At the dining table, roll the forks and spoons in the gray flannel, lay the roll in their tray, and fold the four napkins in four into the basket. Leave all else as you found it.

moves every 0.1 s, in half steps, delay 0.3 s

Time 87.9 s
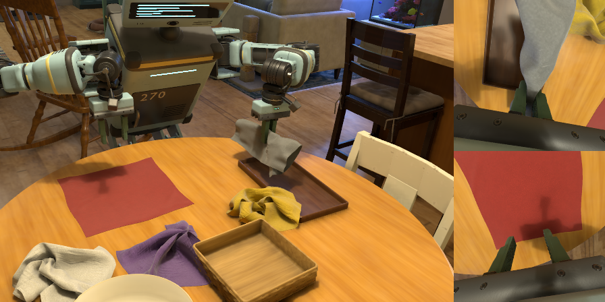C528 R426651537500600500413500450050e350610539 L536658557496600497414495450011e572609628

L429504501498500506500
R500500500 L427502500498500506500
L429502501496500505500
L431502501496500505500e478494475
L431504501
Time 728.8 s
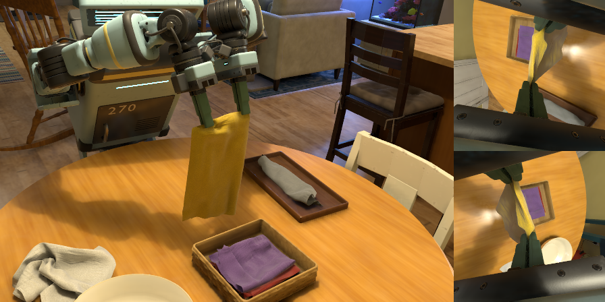C528 R495607470533590473548459422002e408587506 L515604484524591467452541577003e517577575

R523500469496498493500 L523500469494500490500
R523502471494500492500 L523502469494500492500
R525506472494502492500 L523504471494500492500
R520512474494500492500 L517508476494500492500
R515518483494500492500 L513514483493500494500
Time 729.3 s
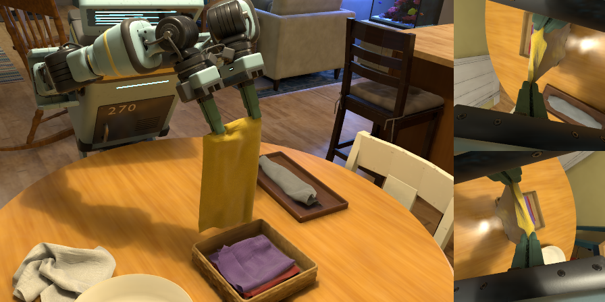C528 R500607463542586472544453424002e412589507 L521603477533588465456547576003e507580568

R507522490 L507520490
R503524497e486508490 L503522497499500498500
R500520500 L500520500
R500514500 L499514502500500500500
R499508502 L500508500
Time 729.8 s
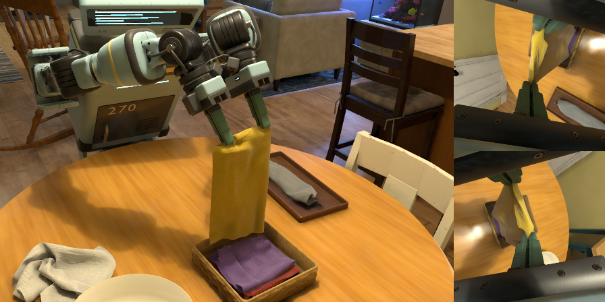C528 R505611457548581467540446426002e414593506 L525606470539583461459554574003e505584566

hold
hold
hold
hold
hold
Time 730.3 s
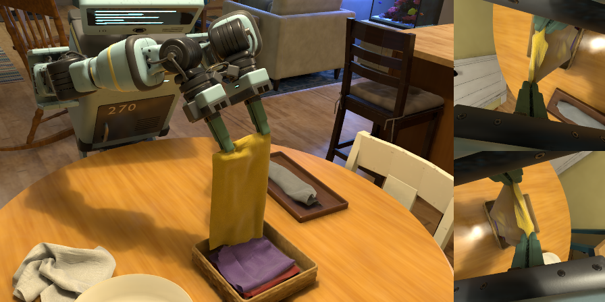C528 R505614457548582467541446426002e412594505 L526610470539583461459554574003e508584566

L500500500
hold
hold
hold
hold
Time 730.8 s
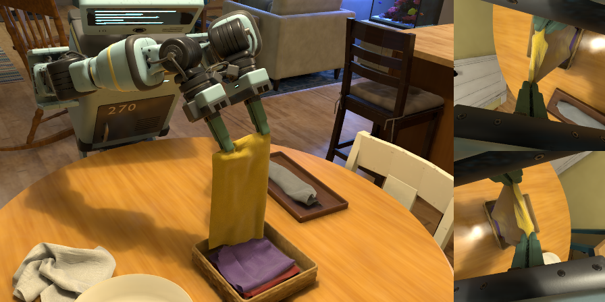C528 R505614457548582467541446426002e412594505 L525610470539583461459554574003e508584566

R502508501 L502508501
R504516501 L503516503
R506526502501500498500 L507522504501500498500e515498504
R508528502 L508524502e513498506
R510524493495500495500 L510520494495500495500
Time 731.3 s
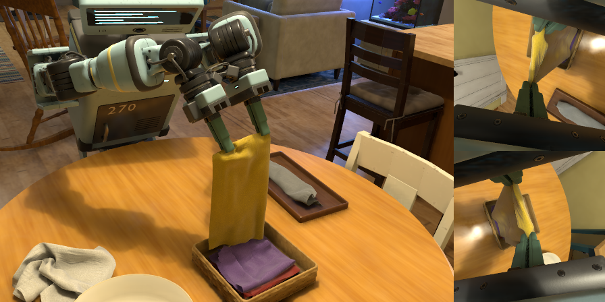C528 R506615457548582467541446426002e412594505 L526611471539583461459554574003e509584567

R515512483488500490500 L514514485490500491500
R517510478488502490500 L517510478488500492500
R518506474488502492500 L518506474488502492500
R518504472488502492500 L518506474488502492500
R518504474488502492500 L516506473488500492500
